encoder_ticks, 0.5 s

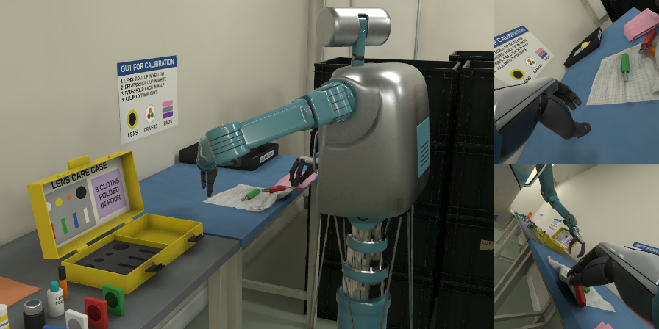R joints 22 71 -74 122 38 19 7, 302 -129 870, 24 63 -74, 44 61 66, 0, tips 15 42 126, 23 50 126, 4 46 125. L joints 73 54 -91 107 62 -26 11, 498 145 896, 14 -17 -98, -62 75 -22, 40, tips 14 -20 124, 21 -74 125, 4 -75 125. Torso joints 325. Base. Camera -439 1684 1462, 44 -86 -26, -89 -46 1
2302,2854,1211,3432,2485,2267,2124,0,15,42,126,23,50,126,4,46,125,2882,2665,1009,3262,2758,1755,2170,40,14,-20,124,21,-74,125,4,-75,125,325,0,0,2048

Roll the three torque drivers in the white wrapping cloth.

2285,2838,1193,3385,2459,2332,2122,0,19,75,110,18,28,115,5,37,119,2832,2594,1088,3347,2542,1561,2435,40,15,-20,124,21,-74,125,4,-75,125,325,0,0,2048
